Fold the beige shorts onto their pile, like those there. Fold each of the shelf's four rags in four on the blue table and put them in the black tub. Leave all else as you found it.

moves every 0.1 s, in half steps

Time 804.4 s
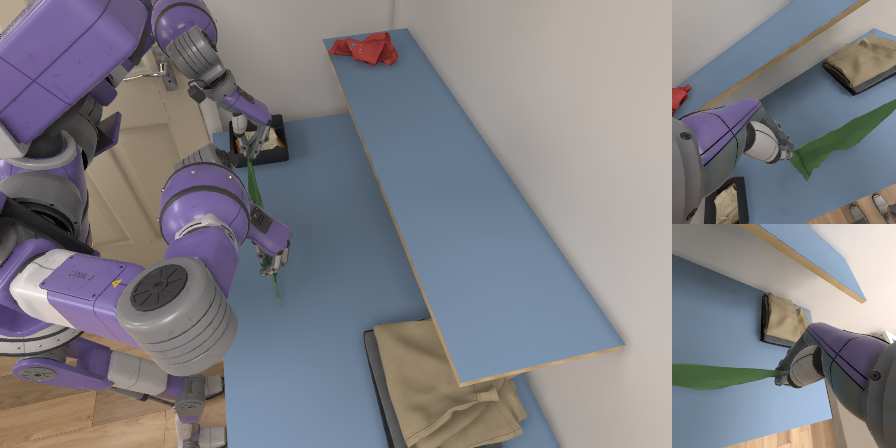C550 R466666369483599498595515473000t514539626i520551626m504549626r487547622e460599304 L453648426480597487405478478000t515459625i522448626m504452627r487453622e404599494

R500500500498492502500 L497516504494500499500
R500500500498490502500 L497520506492498499500
R500500500498490502500 L497524506492498500500
R500500500498488502500 L497526506492498500500
R500500500498488502500 L497526506490498498500
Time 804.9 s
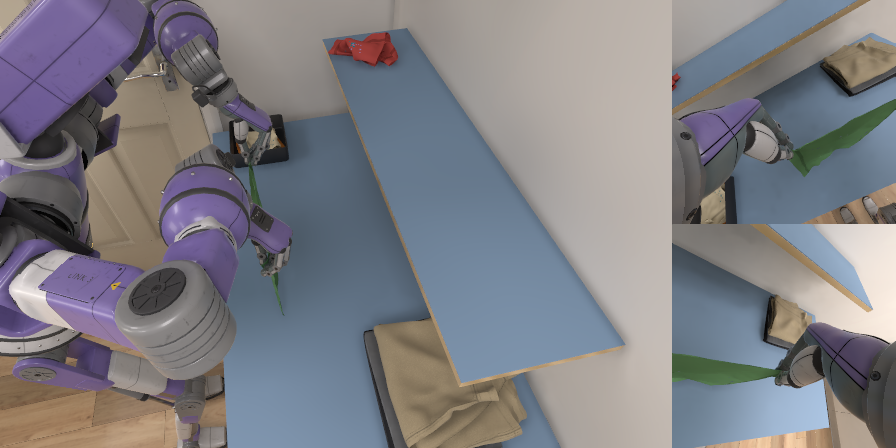C550 R466666369482598494597517482000t514539626i520551626m504549626r487547622e460599303 L452654427481596480405477478000t515459625i522448626m504452627r487453622e400604497

R498500502498488502500e498494502 L497526506490498498500
R498500502495488503500 L497526506490496498500
R500502500495488503500 L499526506490496498500
R500502500498488502500 L497526506490498498500
R500500500498490502500 L497522504492498499500
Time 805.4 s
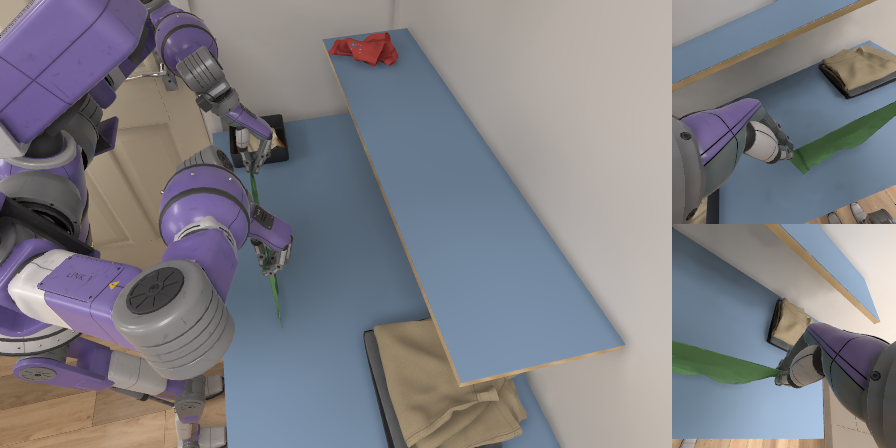C550 R466666369481598489598518492000t514539626i520551626m504549626r487547622e459599303 L451661428483594470405476478000t515459625i522448626m504452627r487453622e395610501

R500500500498492502500 L499516504494498499500
R500502500500494502500 L499514504
L500508502498500500500
hold
hold
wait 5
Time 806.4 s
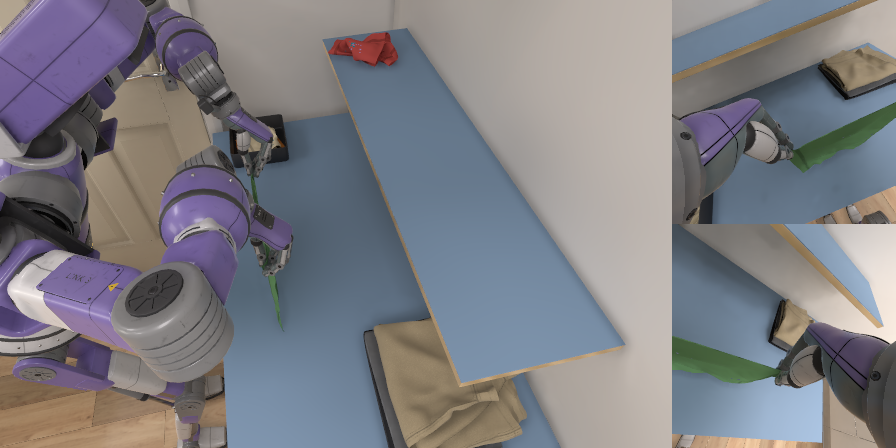C550 R466666369481597487598519495000t514539626i520551626m504549626r487547622e459599302 L451663429484593468405476478000t515459625i522448626m504452627r487453622e393612502

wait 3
R504504503500498498500 L504506503
R509510506 L509514506502500498500
R517518509502496498500 L515520509503500496500
R522520514503494496500 L520524512503500494500
R527520517503494494500 L523524517505500495500
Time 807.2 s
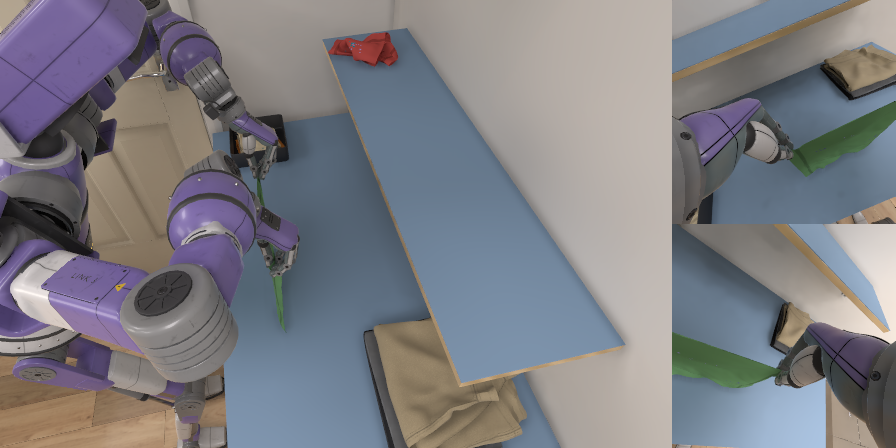C550 R469669371483598488598517499000t514539626i520551626m504549626r487547622e460601303 L455667430486594470405479478000t515459625i522448626m504452627r487453622e393614502

R529520520503496494500 L525524519505500495500
R531518520503496494500 L529520520505500493500e504502499
R531516520503494494500 L531520520505502493500
R532512522503494493500e506502511 L533518520505500493500
R532512522503496493500 L530516522505500493500
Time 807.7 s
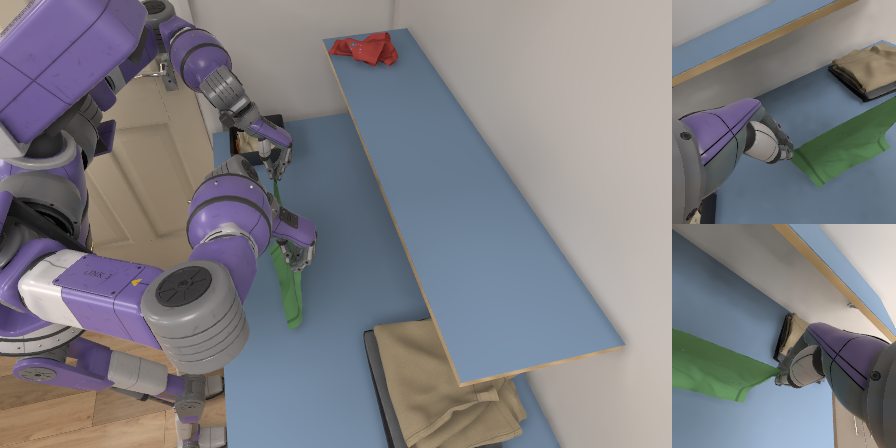C550 R478674376488599490599512504000t514539626i520551626m504549626r487547622e463604307 L463673436491596474404485477000t515459625i522448626m504452627r487453622e395616501

R532514522503496493500 L530516522506500491500
R530516522503496494500 L530518522505500493500
R531514520503494494500 L533516520503500493500
R529514520503494493500 L531518520505500493500
R529518520505494493500 L529520520505500493500
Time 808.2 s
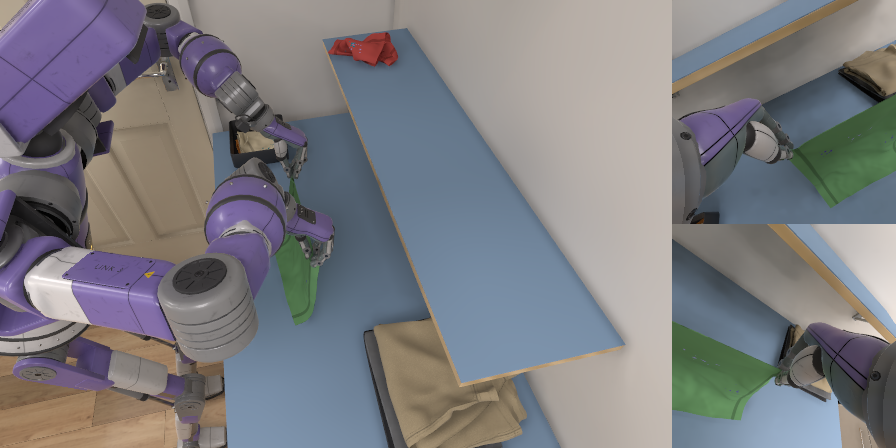C550 R486678382494600492599506509000t514539626i520551626m504549626r487547622e465607311 L472678442498598479403493477000t515459625i522448626m504452627r487453622e396618501

R529520520505494493500 L529522520505500493500
R527522519503494493500e506508511 L527524519505500493500
R525526517503494493500 L525526519505500493500
R525526517503494493500 L525526519505500493500
R525526517503494493500 L525526517505500493500e511506496
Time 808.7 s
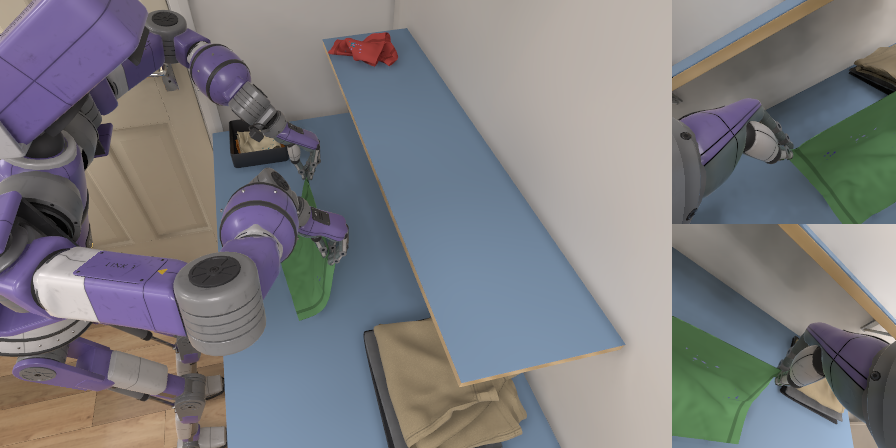C550 R494684388501600495599499514000t514539626i520551626m504549626r487547622e466611315 L479684447504599484403500477000t516459625i522448626m504452627r487453622e399622500

R524530515503494493500 L526530515505500493500
R524530515503494493500 L525528517505500493500
R522528514505496493500 L523528517505500493500
R522532514505496493500 L524532515505498493500
R522532514505496493500e502520511 L522534514505498493500
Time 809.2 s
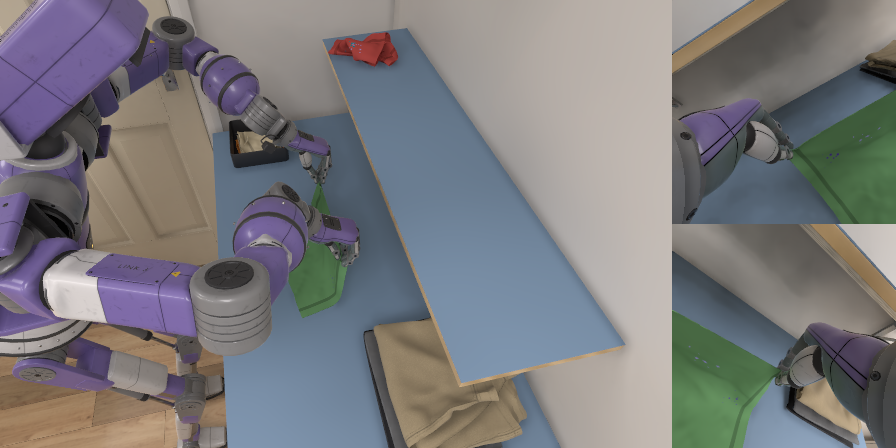C550 R501693392508600499598493519000t514539626i520551626m504549626r487547622e467618317 L486693451510599489403507477000t516459625i522448626m504452627r487453622e402625498

R522532512505496493500e502518511 L522532514505500493500
R521530510505496493500 L520532512503500493500
R517530509503496494500 L516532511503500494500
R513522508503496496500 L513522508503500494500
R509518504503498496500 L509516506
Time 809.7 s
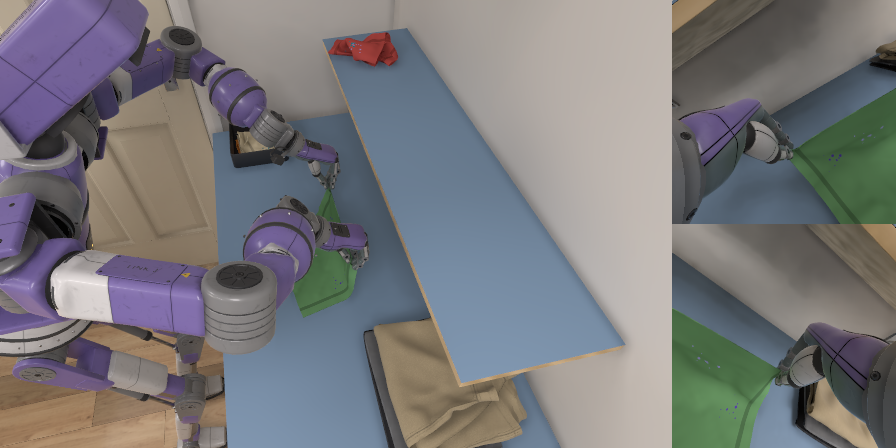C550 R506700395513599503597487523000t514539626i521551626m504549626r487547622e468623320 L492701455515599492403513478000t516459625i522448626m504452627r487453622e404630497

R506510501 L506508503
L502502500
hold
hold
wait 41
R498500498500498500500 L494500497502498498500
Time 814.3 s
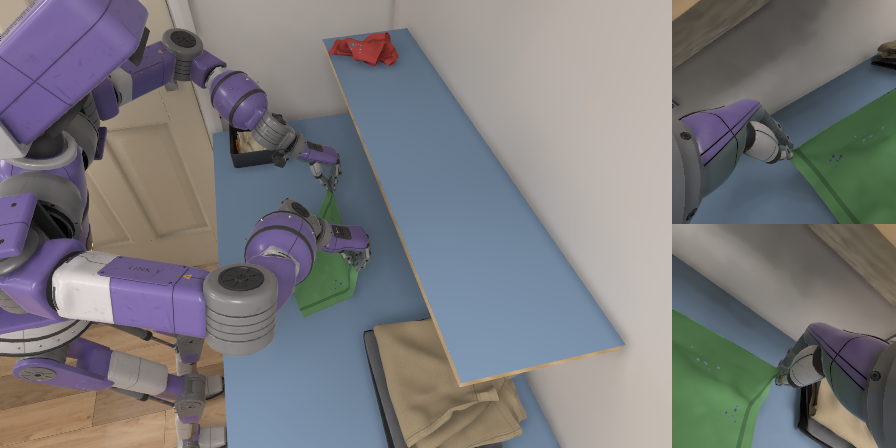C550 R507702396514599503596486523000t513539626i521550626m504549626r487547622e468625320 L492702455516598493404514477000t516459625i522448626m504452627r487453622e405631496

R499500494500496500500 L489500492502494498500
R498500489500492498500 L482500487500492498500
R496502487500490498500 L479500482500492498500
R495504485500490498500 L475502479502490498500e502504498
R493504484500488498500 L473504479502490498500e505504497
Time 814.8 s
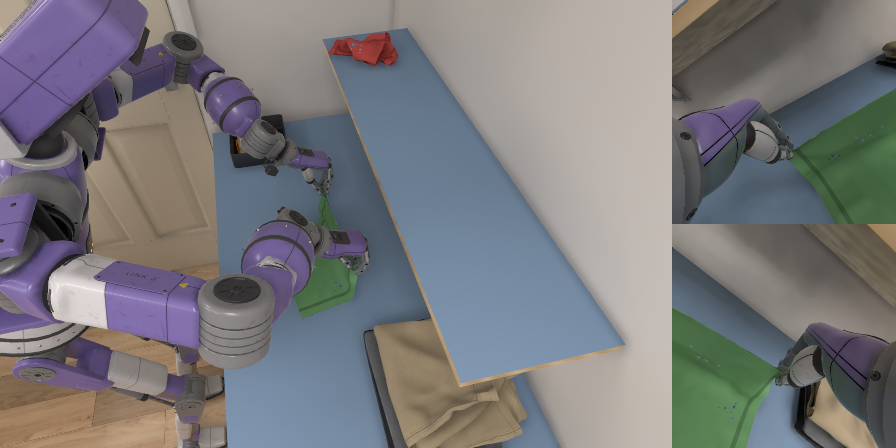C550 R506702393515599505594484531000t513539626i521550626m504549626r487547622e467624316 L487702451518598496406516470000t516459625i522448626m504452627r487453622e404633496

R491504484502486498500 L471504478502488500500
R490504486503488496500 L471506480502488500500
R486508485501490496500 L471506482502490498500
R484512489501494496500 L470508484503492496500
R481516490503498494500e494512487 L470514484505494495500
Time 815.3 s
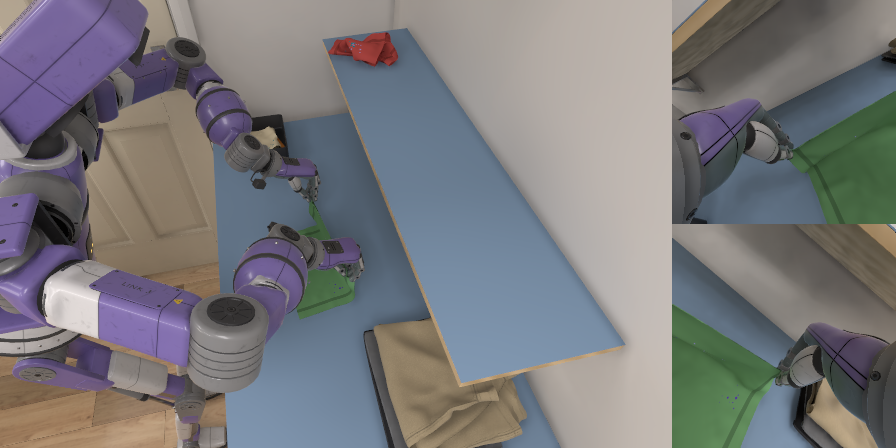C550 R502704389518598508590480538000t513539626i521550626m504549626r487547622e465626309 L479704446521598499410519462000t516459625i522448626m504452627r487453622e405636495

R479522490503498494500 L472518487505498495500
R478524490503498494500 L476522487505500495500
R478526490503500494500 L478526490505498495500
R479526490503502493500 L478526490505498495500
R479526492503500494500 L477526492505500497500
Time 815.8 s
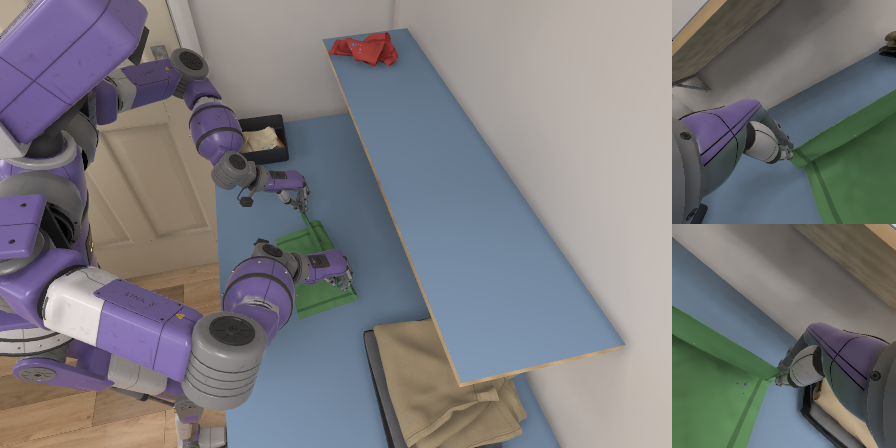C550 R496711387524597511589474538000t513539626i521550626m504549626r487547622e463633306 L473710443526597504411525462000t516459625i522448626m504452627r487453622e404642494

R479524492503500494500 L477526492505500497500e501516494
R479524490501500494500 L478526490505500495500e503518493
R479524490501500494500 L478526490505500493500e501524492
R479524490503500493500e494522497 L477526492505498493500e500526490
R479524490503500493500 L478526490505498495500
